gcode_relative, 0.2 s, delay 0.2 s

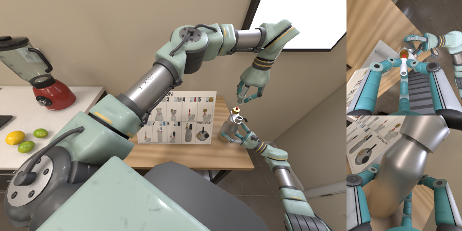R 595 -10 895, 21 98 2, 98 -21 -2, 63, tips 0 -62 146, 17 21 143, -18 22 143. L 601 1 1093, 0 0 -100, 24 -97 0, 11, tips 0 14 145, 13 -7 145, -11 -7 145. Base. Head 33 47. Camera 93 42 1426, 57 37 -73, 54 -84 0

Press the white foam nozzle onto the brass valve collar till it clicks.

T1 G91 G1 X0.0 Y0.0 Z0.0 A0.0 B0.0 C0.0 S47.5
T2 G91 G1 X-1.0 Y0.1 Z-3.4 A0.0 B0.0 C0.0 S0.0
